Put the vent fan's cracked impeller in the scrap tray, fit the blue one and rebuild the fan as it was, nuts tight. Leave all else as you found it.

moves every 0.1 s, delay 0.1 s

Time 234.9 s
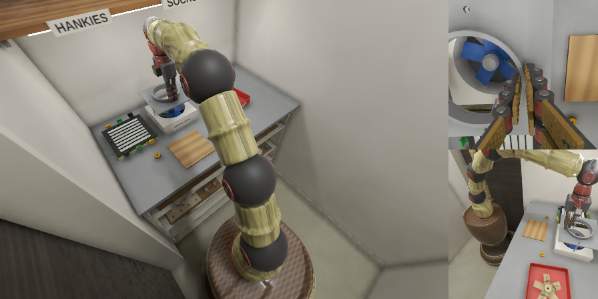C554 R438637423498600500565502424005e490554331

R501502500
R500503500
R500503499
R500502499
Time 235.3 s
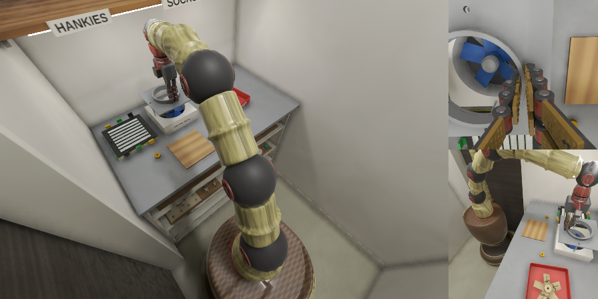C554 R438639424498600501565502424005e490554331

R501502499
R501502499501500502500
R502503499501500503500
R502502499501500503500
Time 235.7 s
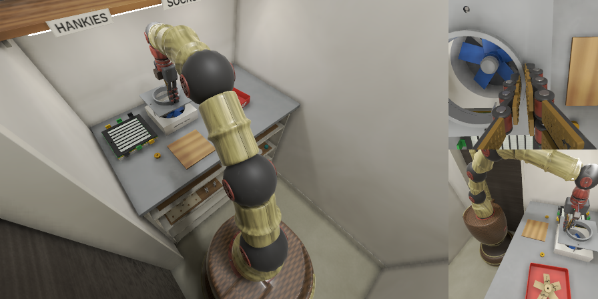C554 R438641424496600501565504424005e491554331

R502503498500500503500
R501503499
R501503499
R501503499
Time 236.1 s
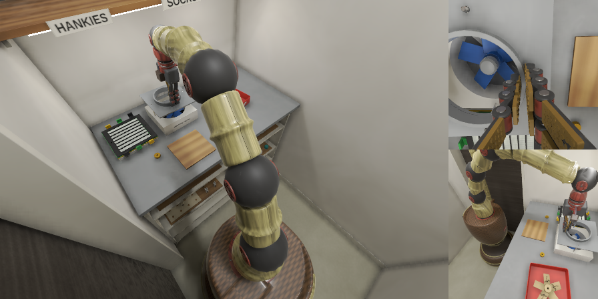C554 R439643424494600501565505424005e492554331

R500503499
R500502499
R500502499
R501503499
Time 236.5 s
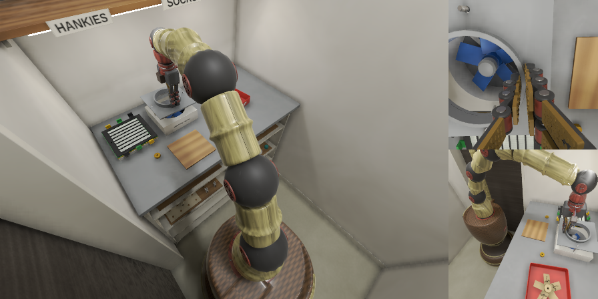C554 R439645423494600501565505424005e492554331

R501504499
R500504499
R500504499500500499500
R500504499
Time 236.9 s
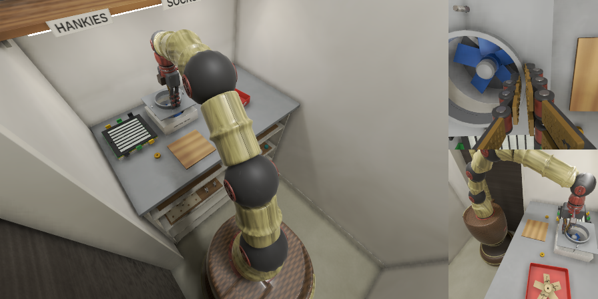C554 R439647424494600501565504424005e491555331

R500504499501500499500
R500504499501500499500
R501504499
R500504499500500499500
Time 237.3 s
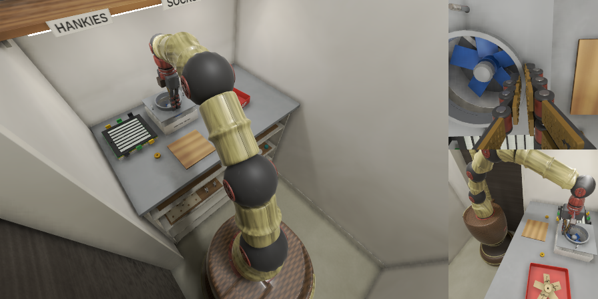C554 R438650424496600501565503424005e490556332

R500504499500500499500
R500504499500500499500
R500504499
R500504499501500499500
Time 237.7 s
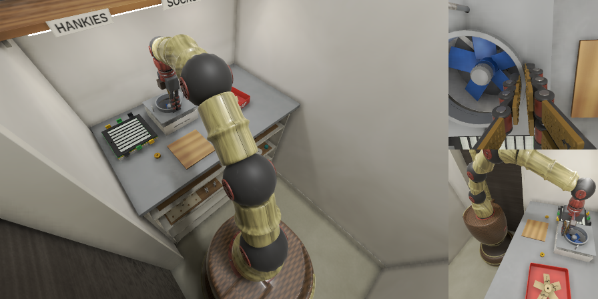C554 R438653423498600501565502424005e489557333

R500504499
R500504499500500499500
R500504499
R500503499500500499500
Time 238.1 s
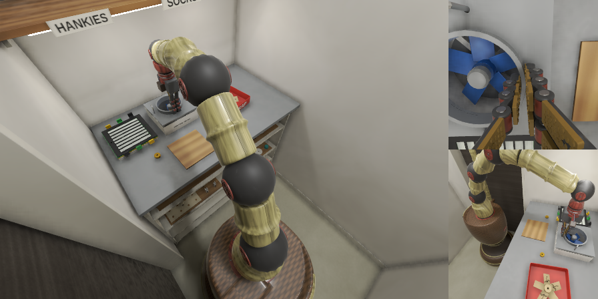C554 R438655424499600500565501424005e488558334

R500503499
R500503499
R501503499
hold
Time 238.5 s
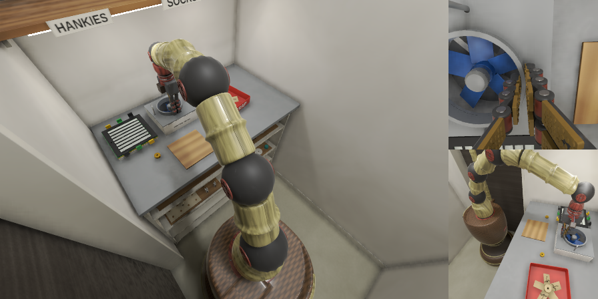C554 R438657424500600501565500424005e488559334

hold
R501500499500500500514
hold
hold
hold
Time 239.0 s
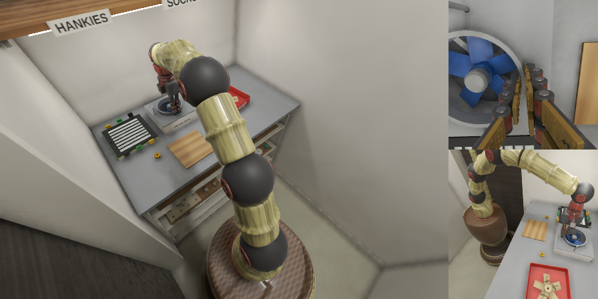C554 R438657424500600500565500424009e488559334

hold
hold
R500496499
R500488499
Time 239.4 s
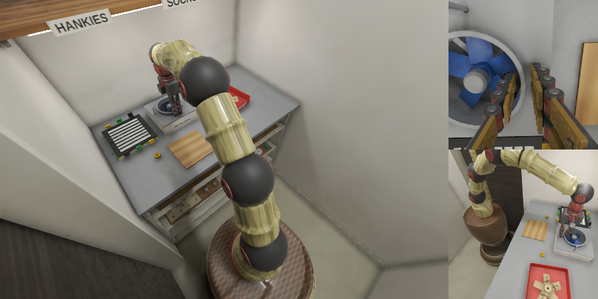C554 R438657424500600500565500424020e488559334

R499479498
R495476492
R489480484
R479489473
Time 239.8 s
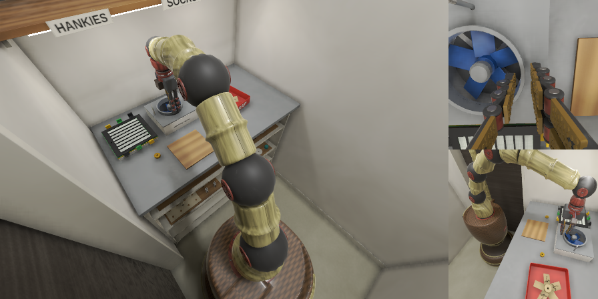C554 R436650421500600501565500424020e488556331

R471495464
R465500457
R463500456
R463502455
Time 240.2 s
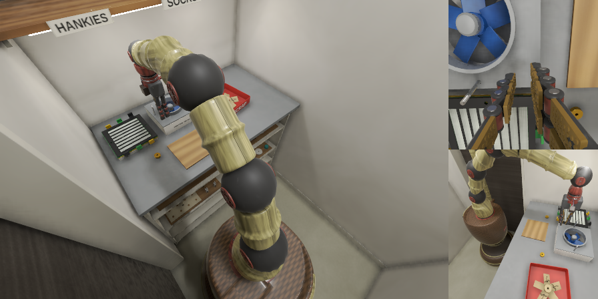C554 R423649406500600501565500424020e484552323

R464503455
R464504455
R464505456
R464507457499501501500
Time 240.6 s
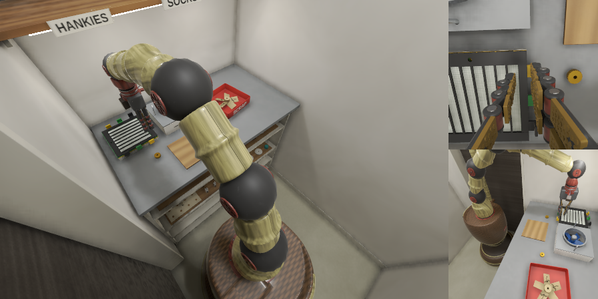C554 R408651388501600501565501424020e479551315

R465508457
R467508459
R470506462
R478505471
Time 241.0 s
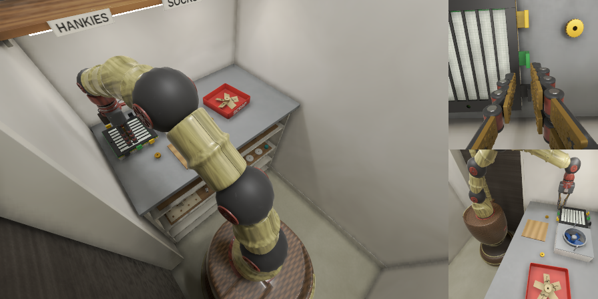C554 R394655372500600501565500424020e473552310

R486502481
R494500491
hold
hold
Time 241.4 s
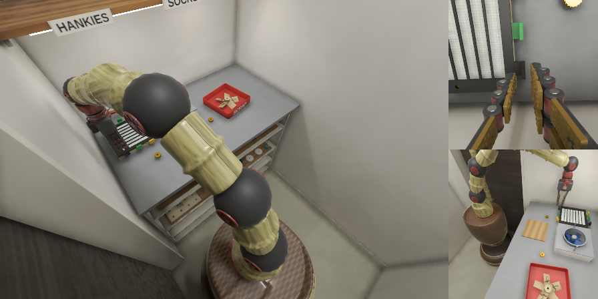C554 R389656367500600501565500424020e471552308

hold
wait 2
R502499501
hold
hold
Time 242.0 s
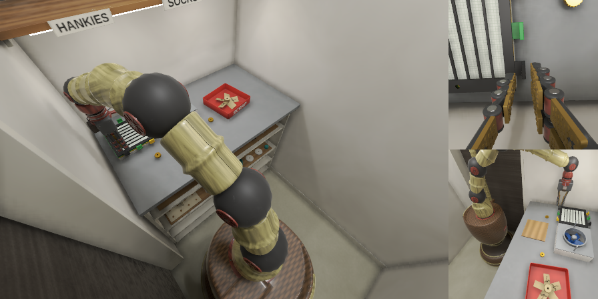C554 R390657367500600500565500424020e471552308

hold
R502504500
R502510500
R502517499
R501517499
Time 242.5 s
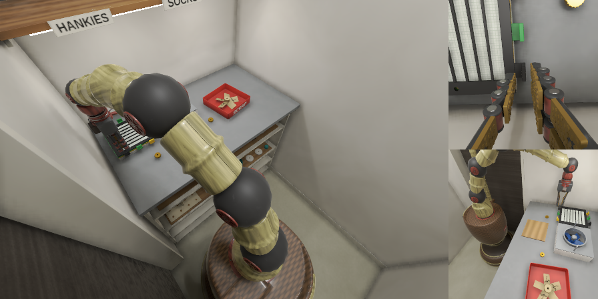C554 R390659367500600500565500424020e470553308

R501514500
R501509500
R502504500
hold
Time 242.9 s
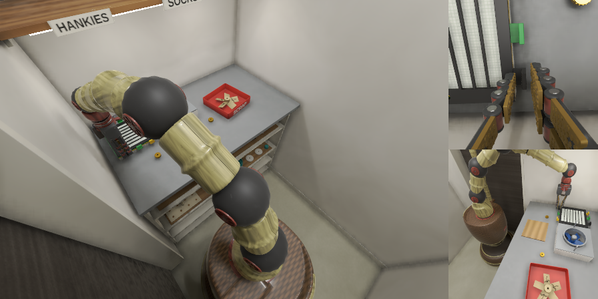C554 R390666367500600500565500424020e469555309

hold
hold
hold
R501498500500500500480
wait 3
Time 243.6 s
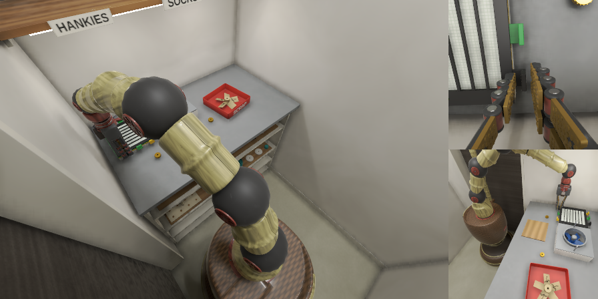C554 R390666367500600500565500424020e469555309

hold
hold
hold
hold
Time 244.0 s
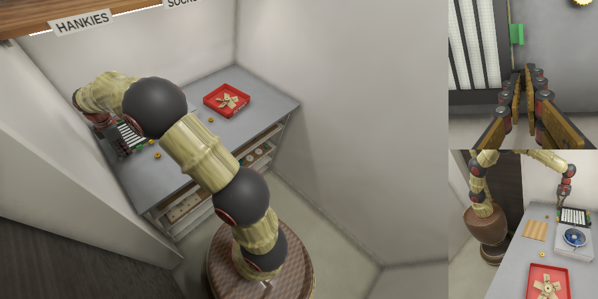C554 R390666367500600500565500424006e469555309

hold
hold
R502493499
R502484499
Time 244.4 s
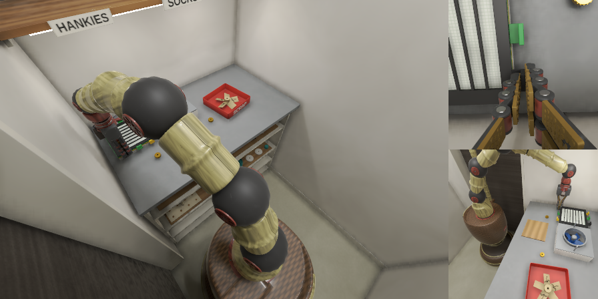C554 R390666367500600500565500424005e469555309

R502472500
R502462501
R505455504
R509450507499500500500
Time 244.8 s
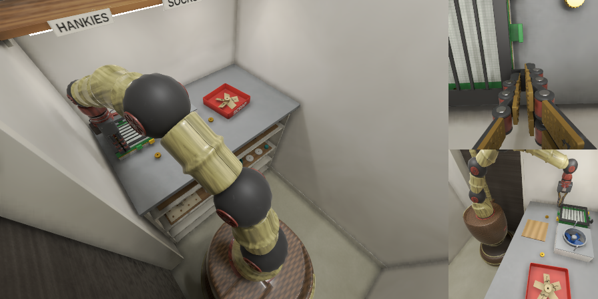C554 R390655367500600500565500424005e472551307

R516451513
R525456520499500500500
R534468527499500500500
R541480533498500500500
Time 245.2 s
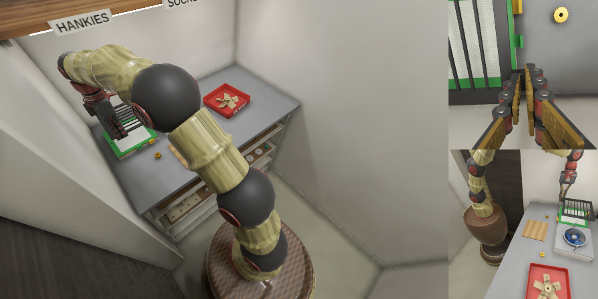C554 R397637373500600499565499424005e479547308

R544489536498500500500
R544492537498500500500
R544492536
R544492536499500499500
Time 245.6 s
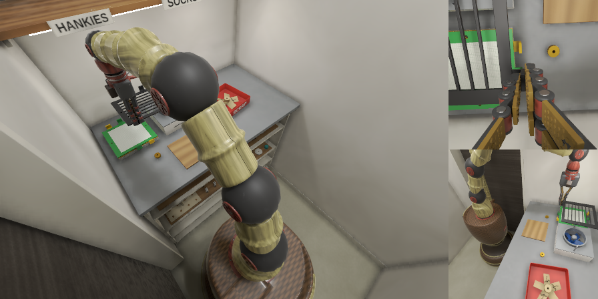C554 R414633387499600495565497424005e486546314

R543491535499500499500
R541492534498500500500
R535496528
R525499519
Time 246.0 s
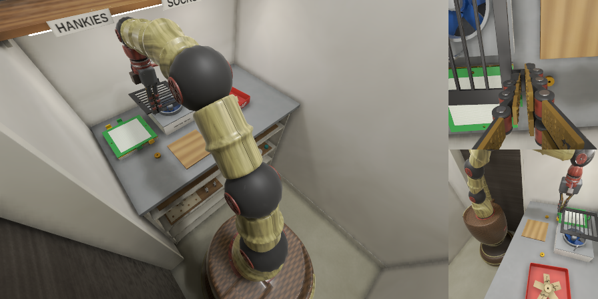C554 R430630401499600492565494424005e491547320

R514503510500500499500
R505507503
R501509500
hold
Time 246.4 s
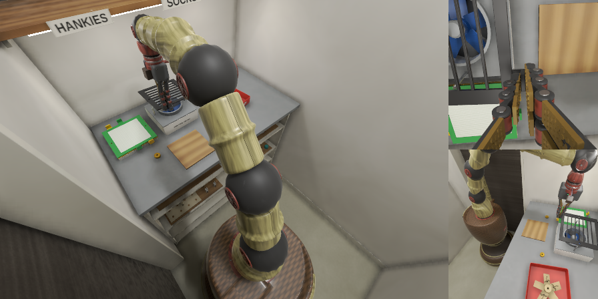C554 R435633405500600491565493424005e491548323

hold
R501497499501500501500
hold
hold
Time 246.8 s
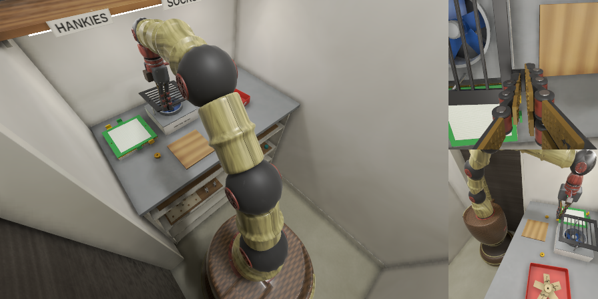C554 R435633405499600491565494424005e491548322

hold
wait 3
R500499499
hold
hold
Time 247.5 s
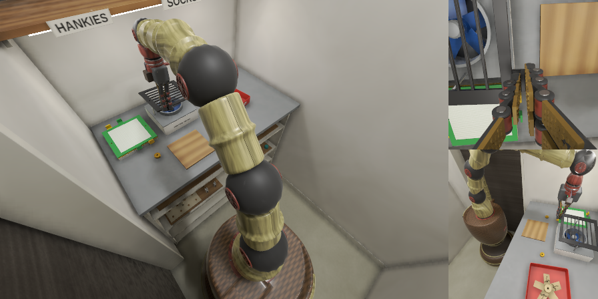C554 R435634405499600491565494424005e491548322

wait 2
R502499499
R503501499501500500500
R502504499
R501505499
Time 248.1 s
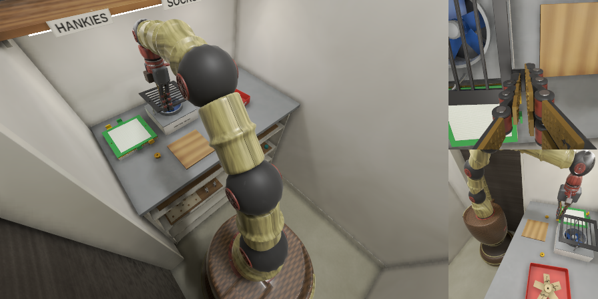C554 R436634405499600492565494424005e491548322

R501505499
R501504499
R501504499501500501500
R501504500
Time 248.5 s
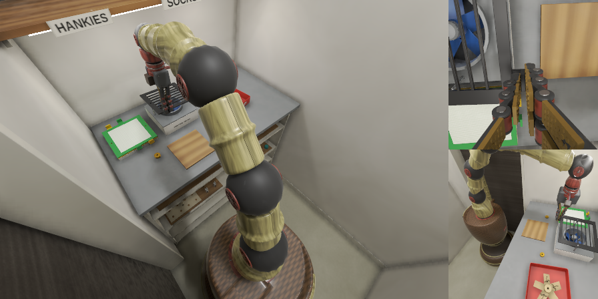C554 R436637405499600492565494424005e491548322

R501502500
R501501500
R501502500
R501503499
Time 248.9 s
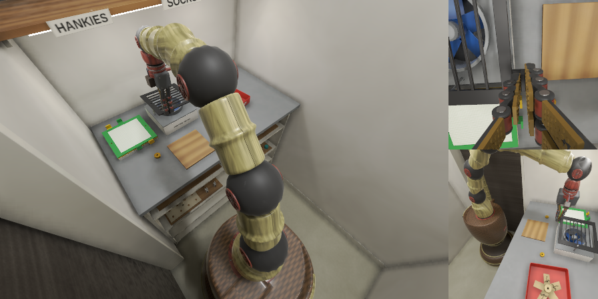C554 R436639405499600492565495424005e491548322

R501504499
R501503499
R501504499
R501504499
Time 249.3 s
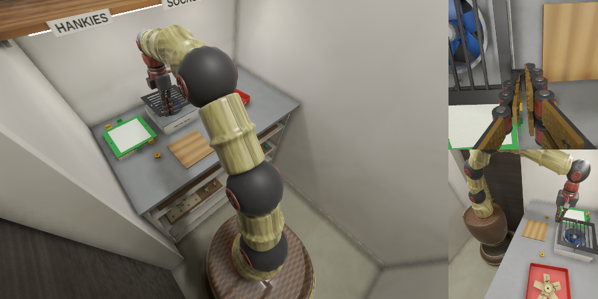C554 R436641405499600492565495424005e491549322

R501504499501500500500
R501503499
R500503499502500500500
R500503499503500500500
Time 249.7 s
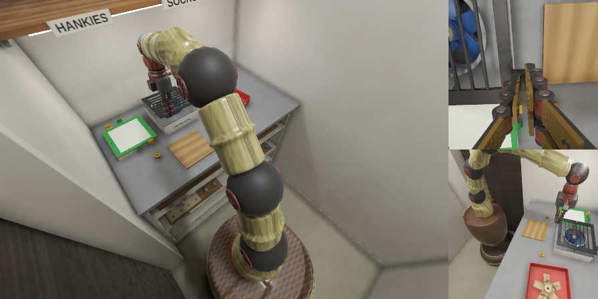C554 R436644405499600493565495424005e491549322

R500503499
R501503499502500500500
R501505499502500500500
R501505498502500500500
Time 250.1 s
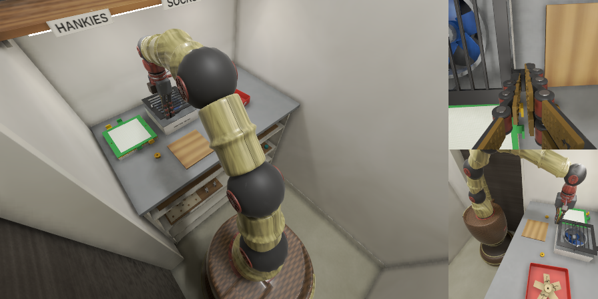C554 R436646405499600496565497424005e491548321

R501504498502500500500
R501503499502500500500
R501503499502500500500
R500504499502500500500
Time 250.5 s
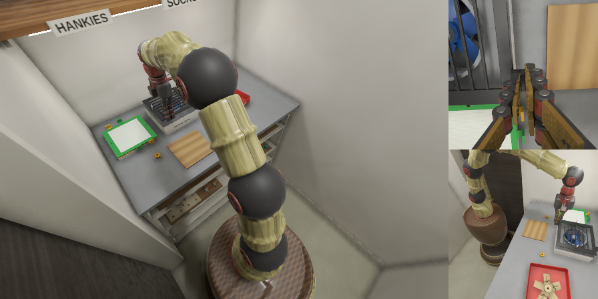C554 R436648404500600498565499424005e491548320

R500504499502500500500
R501504499502500500500
R501502499
R501502499
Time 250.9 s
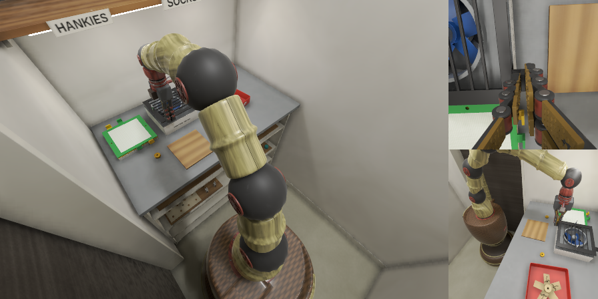C554 R435650404500600500565500424005e491548320

hold
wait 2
R501499500500500500514
hold
hold
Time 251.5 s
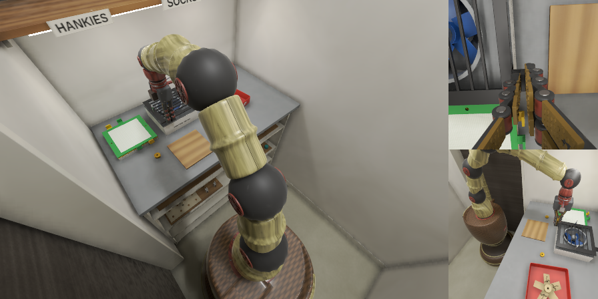C554 R435651404500600500565500424005e491548320

hold
hold
hold
hold
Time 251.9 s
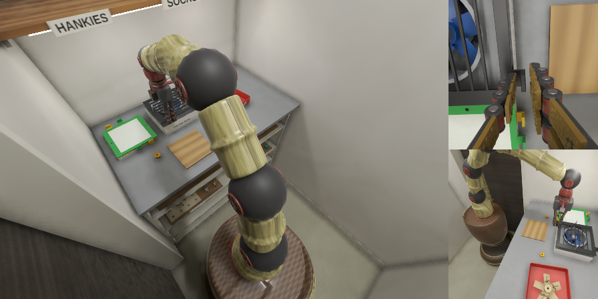C554 R435651404500600500565500424020e491548320

hold
R501494499
R501485499
R498479497
R493479492
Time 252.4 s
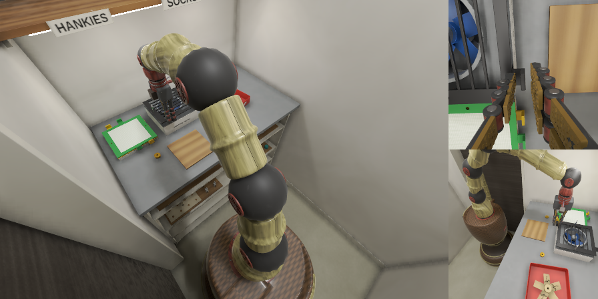C554 R435648404500600500565500424020e491547319

R483486485
R472494477
R464502470
R461508467
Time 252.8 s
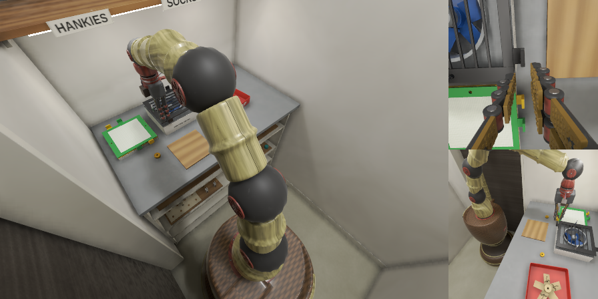C554 R427644398500600501565500424020e488546315

R461512467
R463518468
R465521470
R468522472
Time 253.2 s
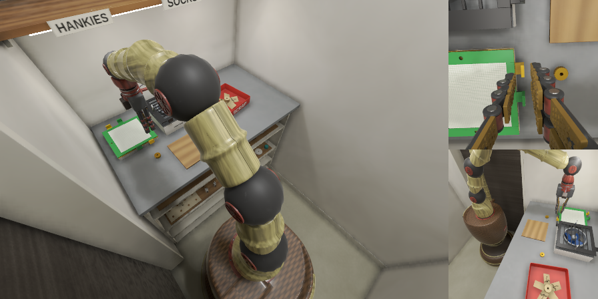C554 R411650385501600501565500424020e481549312

R475518478499500501500
R483512484
R491505492
R497501496
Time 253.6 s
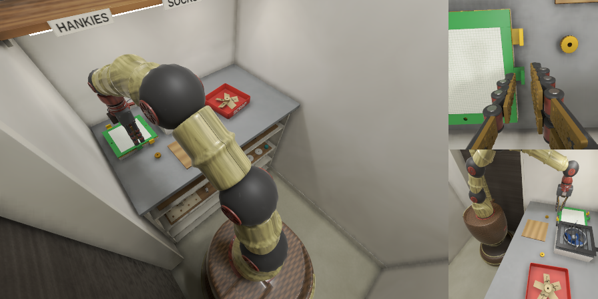C554 R402657377500600500565500424020e476551311

hold
hold
hold
hold
hold
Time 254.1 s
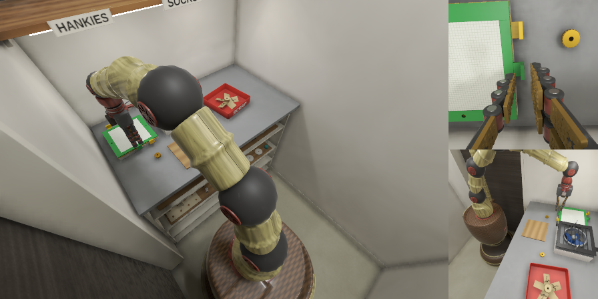C554 R401657376500600500565500424020e476551311

R502498500
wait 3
R501504500
R500511500
R500518500
R501518500
